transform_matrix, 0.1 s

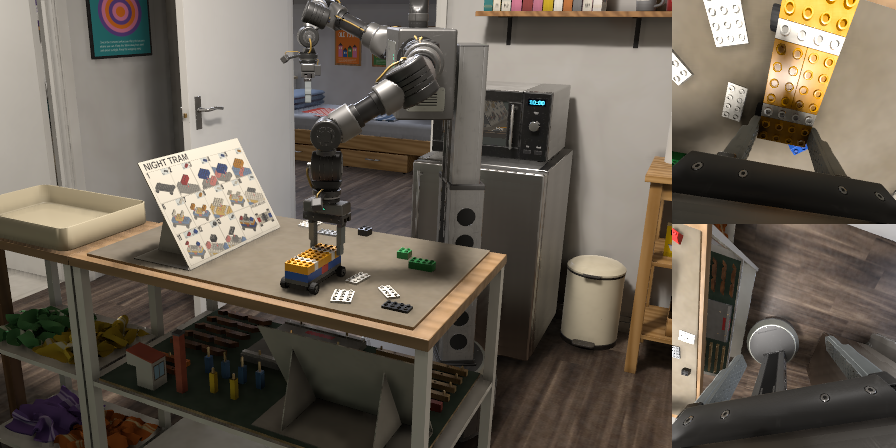R 402 -218 351, 0 0 -100, 0 -100 0, 110. L 350 642 79, 0 1 -100, 86 -50 0, 63. Base. Camera 378 2264 637, -3 -96 -29, -100 3 0
right matrix: 1.000 -0.001 0.002 0.402 -0.001 -1.000 0.003 -0.218 0.002 -0.003 -1.000 0.351; gripper: 0.110
left matrix: 0.504 0.864 0.002 0.350 0.864 -0.504 0.009 0.642 0.009 -0.002 -1.000 0.079; gripper: 0.063
base: 0.000 0.000 0.000

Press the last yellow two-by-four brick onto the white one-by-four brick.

right matrix: 1.000 -0.001 0.000 0.404 -0.001 -1.000 0.000 -0.215 0.000 0.000 -1.000 0.351
left matrix: 0.503 0.864 0.001 0.351 0.864 -0.503 0.003 0.643 0.003 -0.001 -1.000 0.075; gripper: 0.053
